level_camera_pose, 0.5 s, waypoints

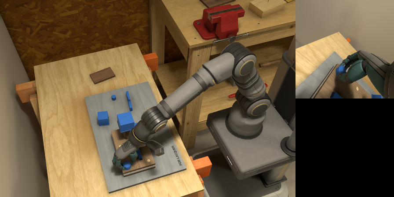R -92 962 521, 1 100 -2, -95 1 -31, 19, tips 12 22 105, 20 55 105, 5 54 105. Base. Camera 1776, -2 77 64, 100 2 0
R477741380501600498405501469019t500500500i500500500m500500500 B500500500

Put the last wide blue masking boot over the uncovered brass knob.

R477741380501600499405501470020t500499500i500501500m500501500
